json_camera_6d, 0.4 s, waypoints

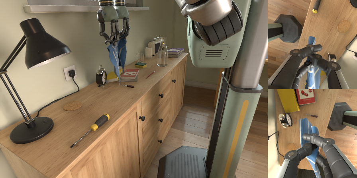R -68 -305 889, 5 91 42, 97 6 -25, 0, tips 0 3 141, 23 -13 140, 0 16 150, -23 -12 140. L -109 -223 732, 6 90 42, -97 -5 24, 0, tips 0 -3 140, 23 13 140, 0 -16 149, -23 8 141. Base. Camera 667, -6 -90 -43
{"right": {"position": [-0.068, -0.305, 0.889], "rotation": [0.252, -0.420, 0.872, 0.967, 0.063, -0.249], "gripper": 0.000, "thumb": [0.000, 0.003, 0.141], "index": [0.023, -0.013, 0.140], "middle": [0.000, 0.016, 0.150], "ring": [-0.023, -0.012, 0.140]}, "left": {"position": [-0.109, -0.223, 0.732], "rotation": [-0.239, 0.423, -0.874, -0.969, -0.046, 0.242], "gripper": 0.000, "thumb": [0.000, -0.003, 0.140], "index": [0.023, 0.013, 0.140], "middle": [0.000, -0.016, 0.149], "ring": [-0.023, 0.008, 0.141]}, "base": [0.000, 0.000, 0.000]}

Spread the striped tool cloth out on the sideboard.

{"right": {"position": [-0.102, -0.279, 0.894], "rotation": [0.352, -0.413, 0.840, 0.935, 0.105, -0.340], "gripper": 0.000, "thumb": [0.000, 0.019, 0.130], "index": [0.023, -0.013, 0.139], "middle": [0.000, -0.008, 0.140], "ring": [-0.023, -0.013, 0.140]}, "left": {"position": [-0.163, -0.218, 0.736], "rotation": [-0.347, 0.415, -0.841, -0.936, -0.093, 0.341], "gripper": 0.000, "thumb": [0.000, -0.017, 0.130], "index": [0.023, 0.013, 0.140], "middle": [0.000, 0.008, 0.140], "ring": [-0.023, 0.008, 0.140]}, "base": [0.000, 0.000, 0.001]}
